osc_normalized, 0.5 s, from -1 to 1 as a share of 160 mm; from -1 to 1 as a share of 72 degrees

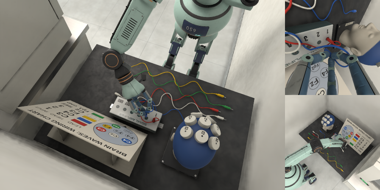R 658 -59 121, 38 65 -66, 37 54 75, 6, tips 0 -18 146, 8 0 144, -8 0 144. Base. Camera 897 37 839, -39 -17 -91, -39 92 -1

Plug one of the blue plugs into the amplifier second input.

[0.003, 0.012, -0.058, 0.003, 0.004, 0.002, 0.95, 0.000, 0.000, 0.000, 0.000, 0.000, 0.000, 0.000, 0.000, 0.000, 0.000, 0.000, 0.000]
